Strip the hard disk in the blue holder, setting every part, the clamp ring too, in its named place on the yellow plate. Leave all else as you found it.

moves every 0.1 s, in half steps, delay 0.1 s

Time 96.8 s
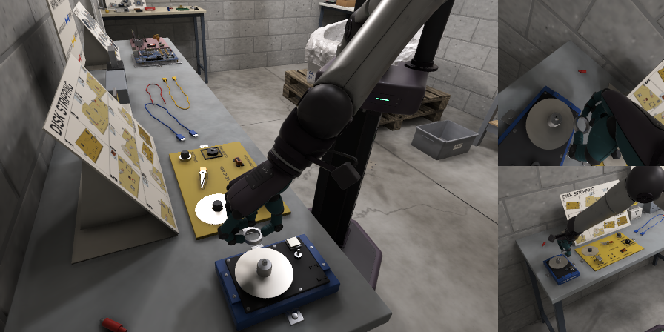C534 R500588338500600500407500463016t517524606i517567607m506544568r490541560l479540554e579481391

R438498620
R438500625
R438500625
R438500625
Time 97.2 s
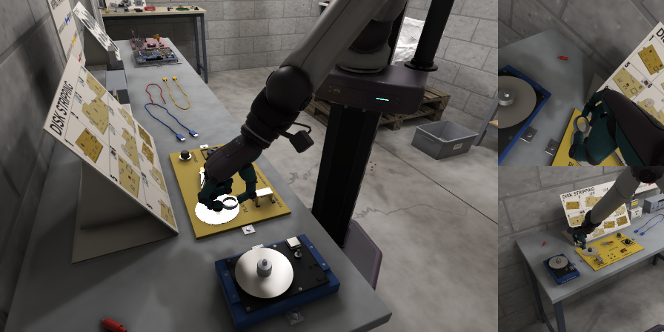C534 R489588358500600500407500463016t517524606i517567607m506544568r490541560l479540554e568472398

R437498623
R437498623
R437498623
R437498623
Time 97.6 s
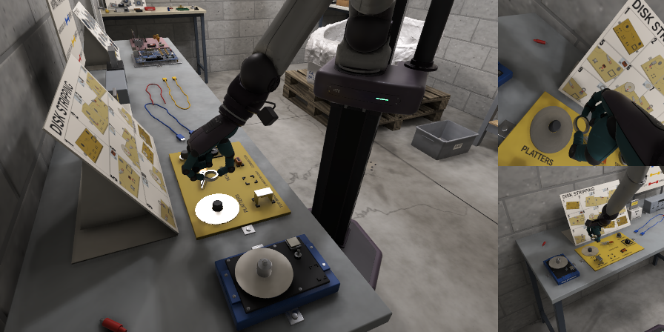C534 R479588377500600500407500463016t517524606i517567607m506544568r490541560l479540554e552466409

R437500623
R437504623
R439510622
R443516616
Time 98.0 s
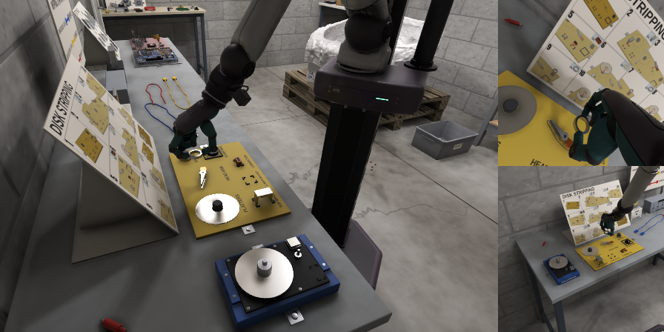C534 R467589401500600500407500463016t517524606i517567607m506544568r490541560l479540554e537462425

R450524602
R458534584
R471538560
R483540538
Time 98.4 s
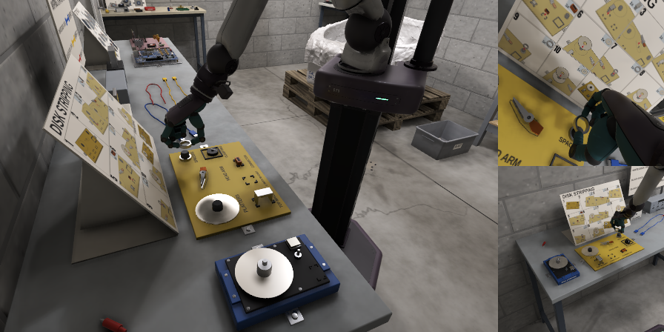C534 R459593416500600500407500463016t517524606i517567607m506544568r490541560l479540554e524464441

R493530518
R499518507
hold
hold
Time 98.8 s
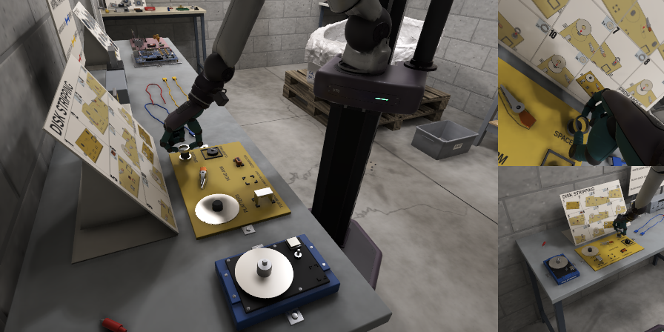C534 R456599421500600500407500463016t517524606i517567607m506544568r490541560l479540554e518468443

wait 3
R503498501
hold
hold
R503498501
R504500500
R504502500
R504506500
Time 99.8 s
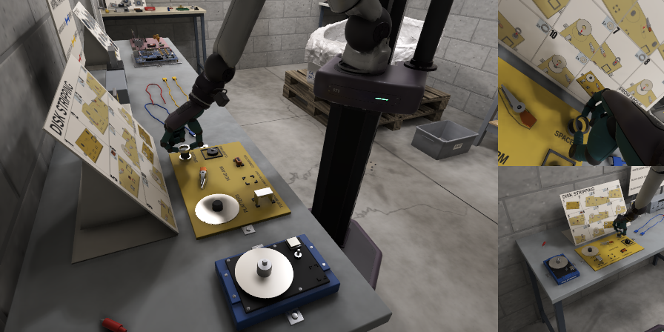C534 R456599421500600500407500463016t517524606i517567607m506544568r490541560l479540554e518468443

R503508501
R503508501e497506488
R501508502e497508488
R503510501
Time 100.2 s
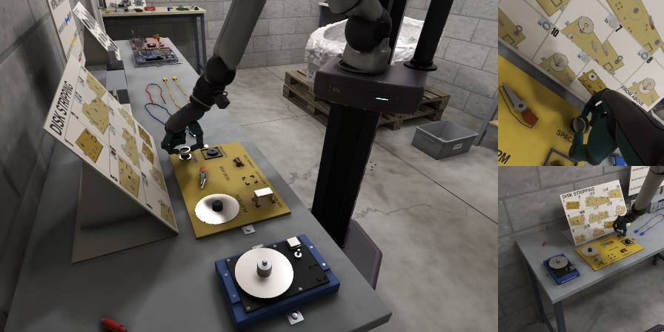C534 R457600421500600500407500463016t517524606i517567607m506544568r490541560l479540554e518469442

R502512499
R502512499
R501510502
R501508502
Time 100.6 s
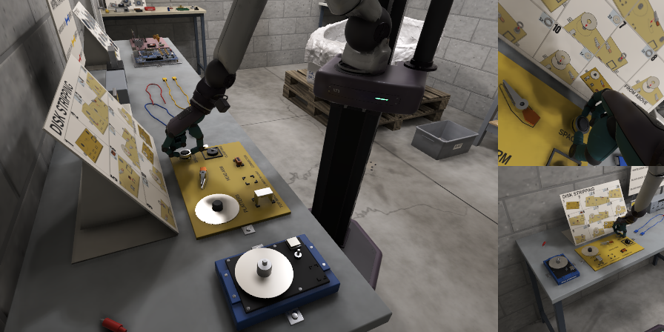C534 R457603420500600500407500463016t517524606i517567607m506544568r490541560l479540554e517471440

R501506502
hold
hold
hold
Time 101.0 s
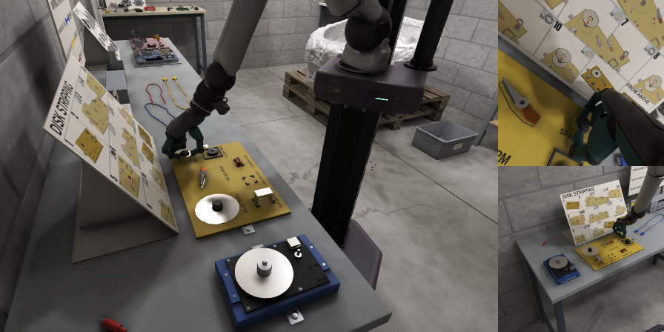C534 R457604421500600500407500463016t517524606i517567607m506544568r490541560l479540554e516472440

hold
Ri500499500
Rt500499500i500501500
Rt500497501i500503500
Rt498495500i499505500
Rt499495500i499506500m500500503r500500502l500500502
Rt500498500m500500505r500498503l500500503
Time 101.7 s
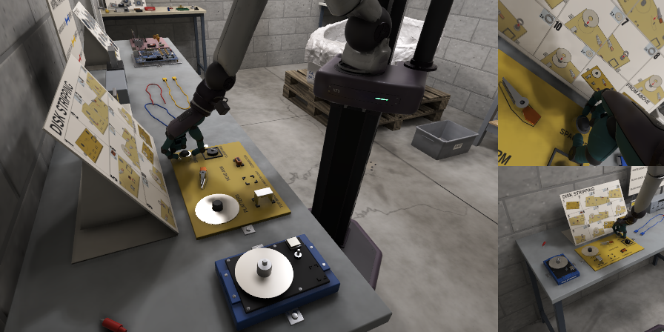C534 R457604421500600500407500463023t516520606i517571607m506544568r490541560l479540554e516472440

Rm500500505r500498503
R503496501r500499503l500500502
R503484501m500500502l500500502
R503468501
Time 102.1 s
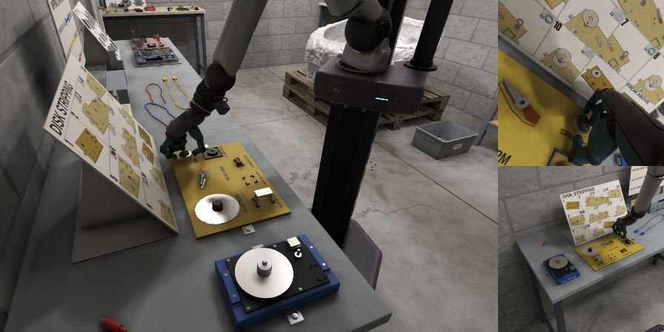C534 R457604421500600500407500463025t516519607i516575607m506544573r490539564l478540557e516472440

R501454502r500501501
R501450502l500499501
R503462501
Rl501499501
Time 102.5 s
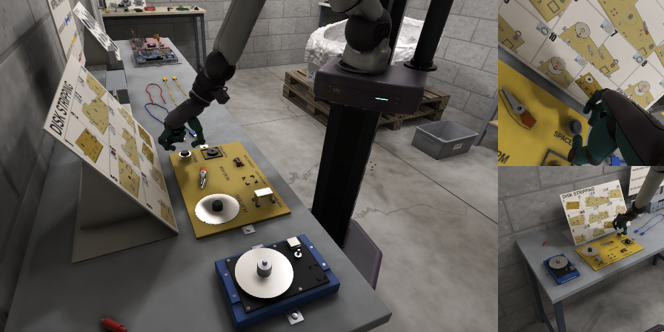C534 R456596421500600500407500463025t516519607i516575607m506544574r490540566l478539559e520467443

Rl501500500
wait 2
Rt500500501i500501502
Rt501496507i500507509m500501509
Rt502487515i501518516m499507529
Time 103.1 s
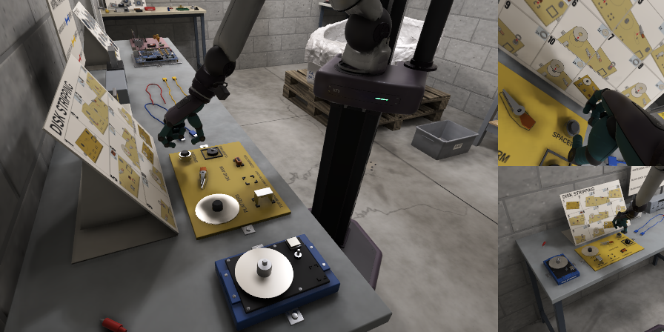C534 R457595421500600500407500463025t516519607i516575608m506544574r490540566l479539560e521465444

Rt499476515i503525513m499534546
Rt498476508i505518506m500554538
Rt500484502i505511501m501550519
Rt499493500i505504500m501530503
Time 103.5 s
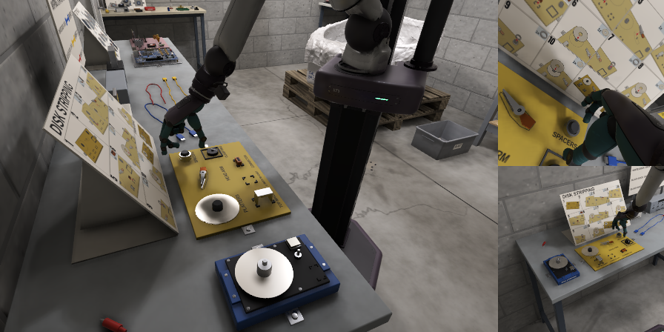C534 R457595421500600500407500463077t516496624i519601624m505575622r490540566l479539560e521465444

Rt499497500i503502500m501513500
hold
R502490499t500505501i500492501m500496500
R504476494t500509501i500489501m500489499
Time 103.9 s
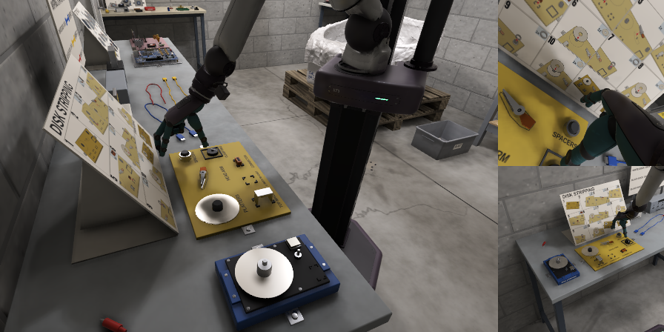C534 R457595421500600500407500463096t515489623i524606624m506606626r490540566l479539560e521465444

R513462479i500494500
R528454453i500498500m500495500
R542458425t500506501i500497501m500498501
R553470401t500501500i500499500m500500501
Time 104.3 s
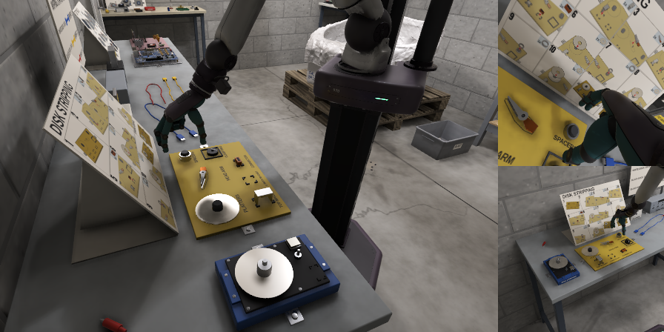C534 R458591419500600500407500463083t515497624i524596625m506596625r490540566l479539560e525462443

R562484386
R563492379
R565496378
R563498379m500500499
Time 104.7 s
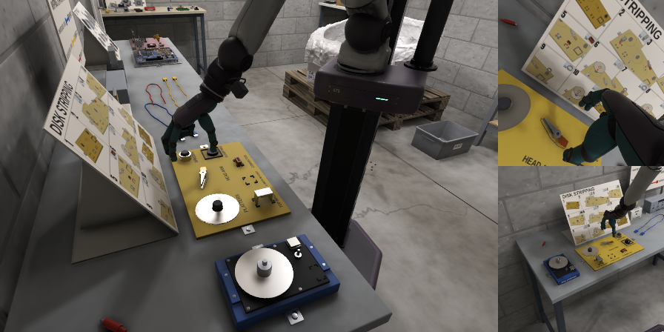C534 R467586401500600500407500463081t515499625i524595625m506595626r490540566l479539560e538460427

R563498379
R563500379
R563498379
R564498381
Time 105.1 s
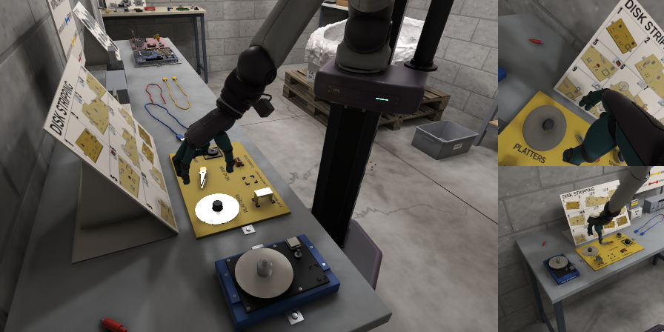C534 R479586377500600500407500463081t515499624i524595625m506595625r490540566l479539560e553464411

R564498381
R564498381
R563500379
R563500379
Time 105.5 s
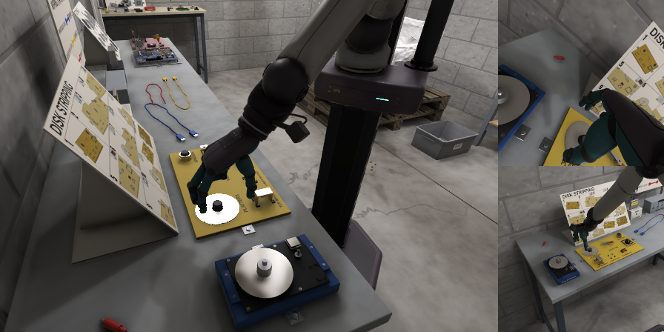C534 R491586356500600500407500463081t515499624i524595625m506595625r490540566l479539560e569471400

R560502385e552550460
R555506396
R545512413
R532520438
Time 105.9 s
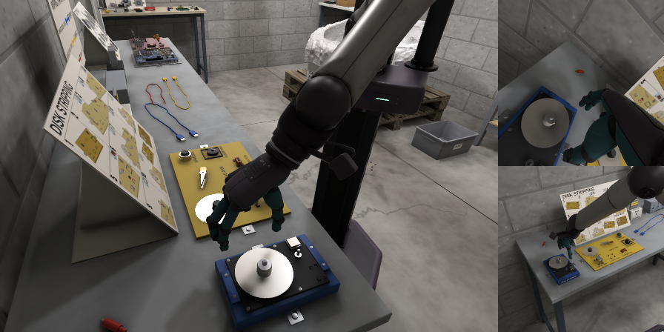C534 R500586337500600500407500463081t515499624i524595625m506595625r490540566l479539560e579479392

R519520463
R509514485
hold
hold
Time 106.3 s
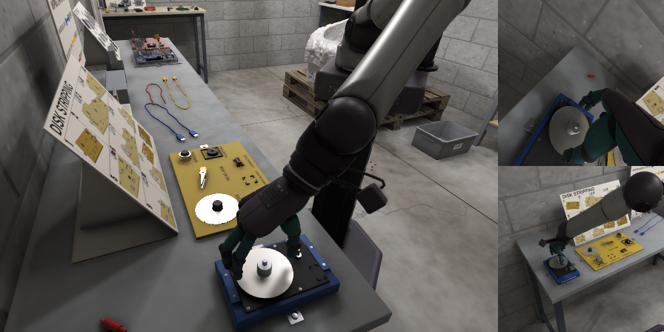C534 R506590326500600500407500463081t515499624i524595625m506595625r490540566l479539560e582486389

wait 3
R497498503
hold
R495498504
hold
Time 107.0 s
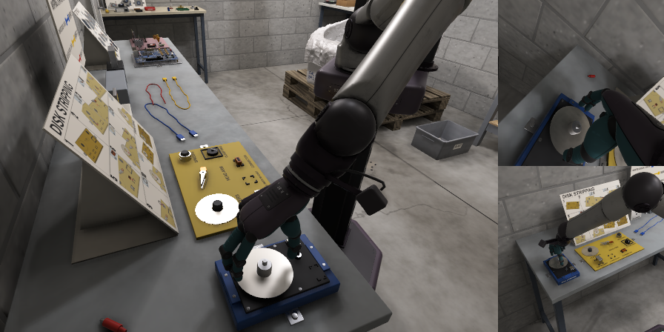C534 R506590326500600500407500463081t515499624i524595625m506595625r490540566l479539560e582486389

hold
hold
R502504504
R502510504
R502516504
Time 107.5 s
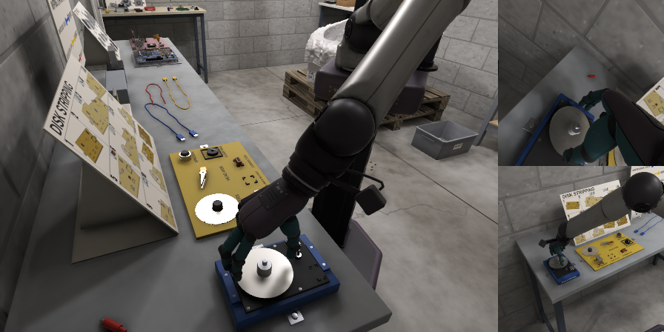C534 R506590326500600500407500463081t515499624i524595625m506595625r490540566l479539560e582486389

R499518503
R499516503
R499512503
hold
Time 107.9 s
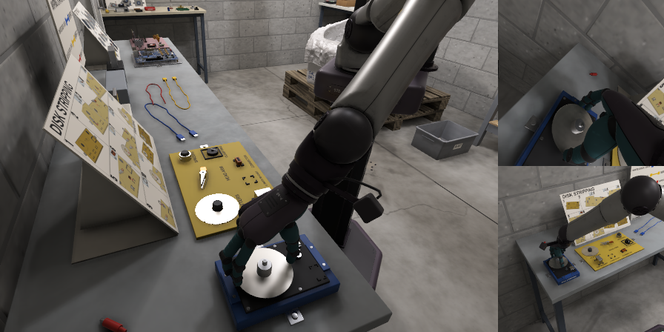C534 R506594326500600500407500463081t515499624i524595625m506595625r490540566l479539560e582488388

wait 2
Rt500505500i500495500m500494500
hold
Rt500506500i500495500
Rt500506500i500494500m500500501
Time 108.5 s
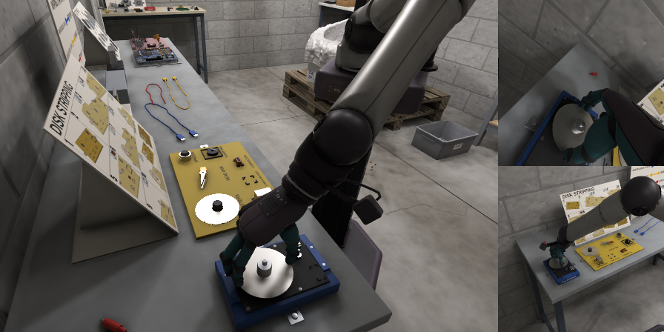C534 R506594326500600500407500463076t515501624i524592625m506592625r490540566l479539560e582488387

Rt500502500i500494500
Rt500510500m500495500r500500499l500500499
R499502503t501521499i499491500m500490499r500500497l500500497
Rt501529498i499487500m500486498
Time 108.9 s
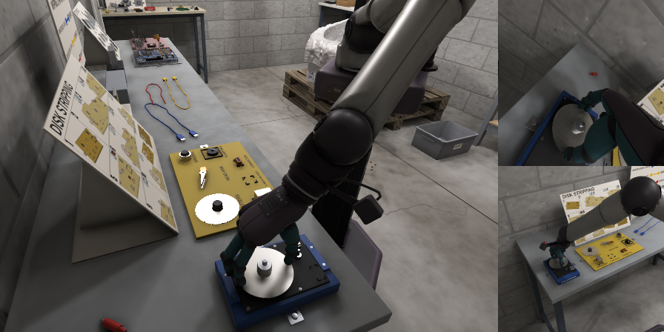C534 R506594326500600500407500463073t515503624i524589625m506592625r490541565l479539559e582488387

Rr500500497l501500497
Rr500500497
Rl501501498
Rr500500497l500500498
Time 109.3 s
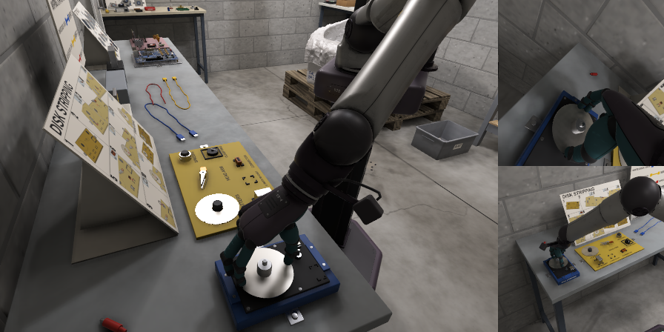C534 R506594326500600500407500463072t515503624i524589625m506592625r490540561l479539555e582488387

hold
Rr500501497l500500498
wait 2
R500494504r499501499l500501499
R500486504
R499478503
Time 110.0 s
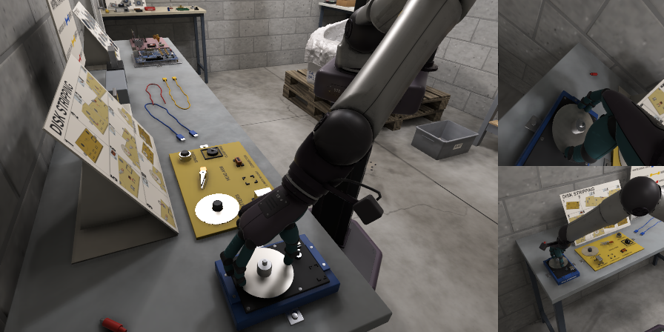C534 R506594326500600500407500463072t515503624i524589625m506592625r490541557l479540552e582488387

R499474503r500501499l500501499
R499472503
R498468505
R491464519
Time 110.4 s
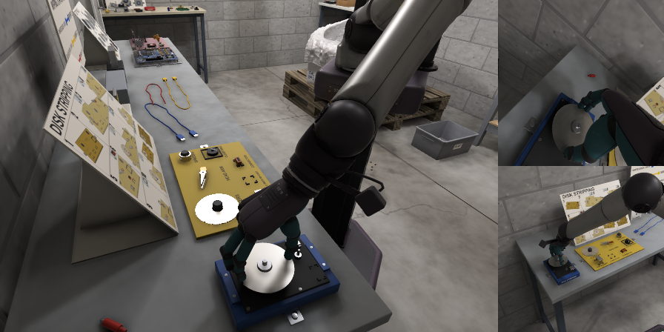C534 R506590326500600500407500463072t515503624i524589625m506592625r490542556l478542551e582486389

R482466538
R470474563
R459484581
R450492597
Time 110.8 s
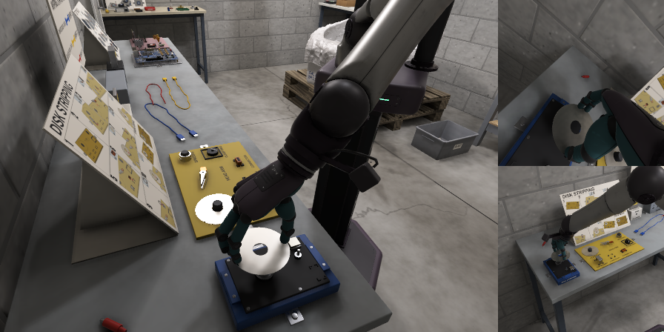C534 R504585331500600500407500463072t515503624i524589625m506592625r490542556l478542551e581480392

R444496609
R442502614
R442508614
R446518608
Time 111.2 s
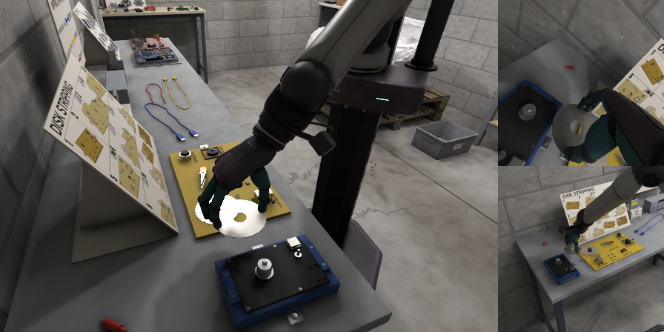C534 R494584349500600500407500463072t515503624i524589625m506592625r490542556l478542551e573472398

R451528599
R462538579
R471544560
R483542538
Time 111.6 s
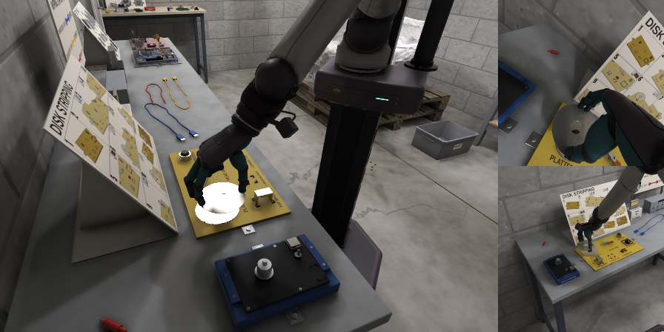C534 R485588366500600500407500463072t515503624i524589625m506592625r490542556l478542551e561469403

R492536521
R497524508
hold
hold
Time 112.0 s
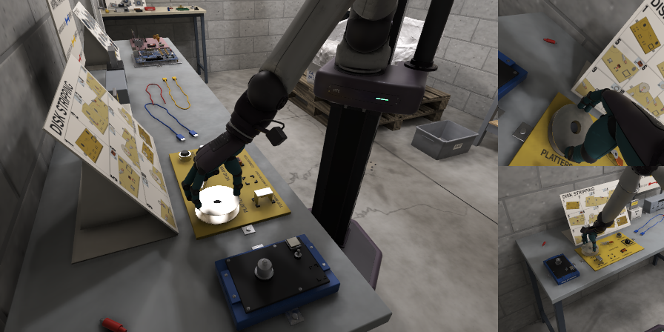C534 R483595371500600500407500463072t515503624i524589625m506592625r490542556l478542551e555472402

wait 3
R501502502
R501504502
R501506502
R500506500
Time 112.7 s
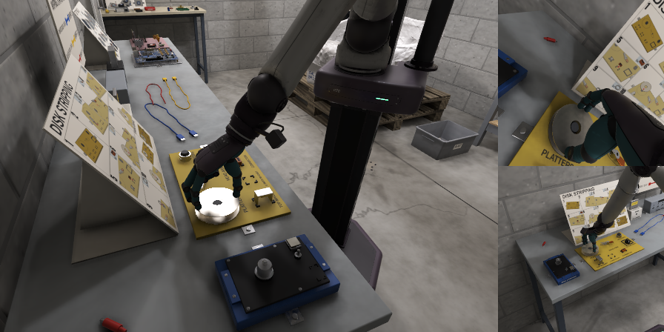C534 R483596371500600500407500463072t515503624i524589625m506592625r490542556l478542551e555472402

R499508503
R499510503
R499512503
R501512502
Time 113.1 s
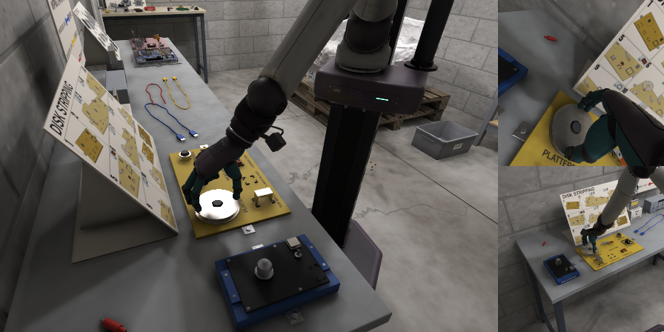C534 R483597371500600500407500463072t515503624i524589625m506592625r490542556l478542551e555473401

R501512502
R501508502
R501506502
hold
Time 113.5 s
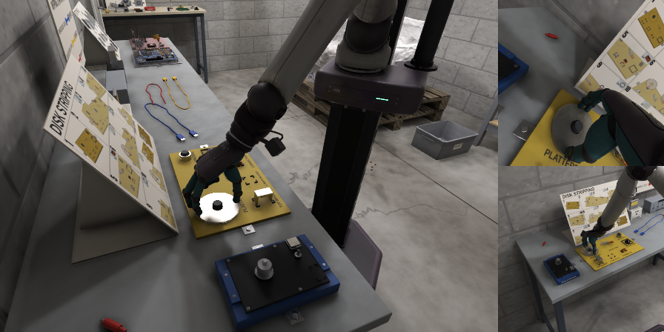C534 R483600371500600500407500463072t515503624i524589625m506592625r490542556l478542551e554475400

hold
Rt501524499m500490499r500501500
Rt501521500i498492501m500488498
Rt501511502i498498502m499470489r500500501
Rt501497501i495508501m499456470r500498504l501499502
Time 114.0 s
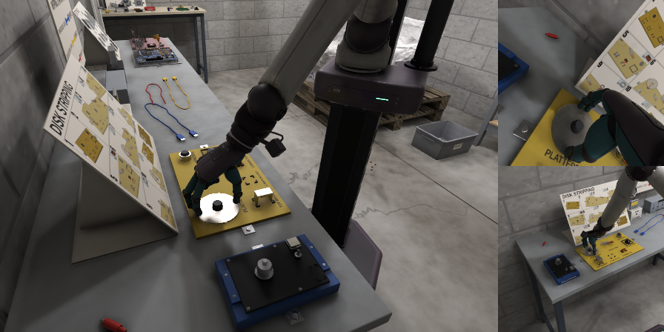C534 R483600371500600500407500463072t515503625i524588626m505591625r490543556l478542551e554475399

Rt501490500i494515499m501453455r500499504l501499503
Rm501468460r500499505l500499504
Rt500489498i498509497m501494483l500499503
Rt499492497i497505498m501498493l501497504
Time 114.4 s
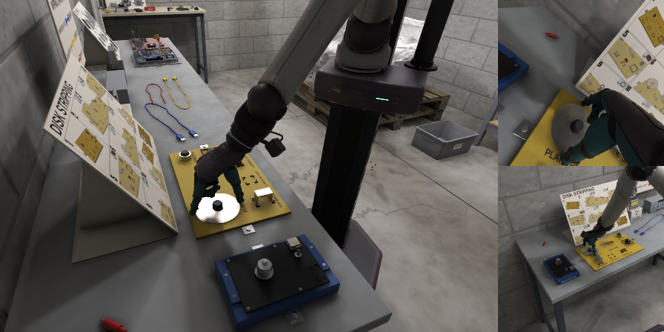C534 R483600371500600500407500463065t516493625i518602625m506544581r490541561l478540555e554475400

Rt500495499m500500494r500500502l501498503
Rt500499500r500500502
R500490500r500500502
R502474499r500500502l500501501
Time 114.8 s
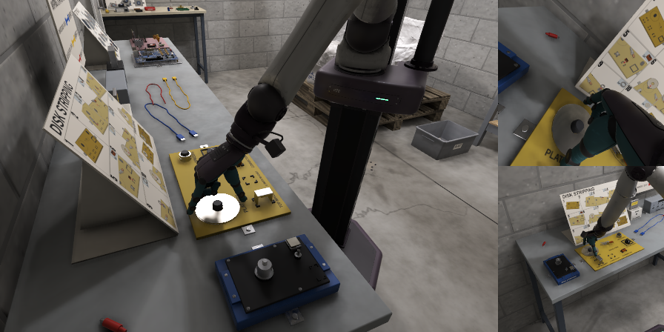C534 R483600371500600500407500463072t515488623i515606623m506544575r490541564l479538558e554475399

R515458489t499511501i500489502r500499502l500501501
R538448473t499515501i500488502l500501501
R566454450t500514498i500487500
R590468431t500510493i500488492
